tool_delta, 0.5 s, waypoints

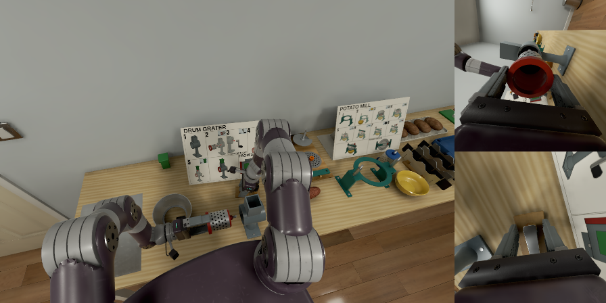R 72 904 490, -26 97 1, 5 0 100, 48. L -75 787 284, 97 0 23, 0 100 -1, 83. Base. Camera 934, 0 78 63, 100 0 0

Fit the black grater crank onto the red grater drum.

R501500500500500500452 L500500500500500500490 B500500500
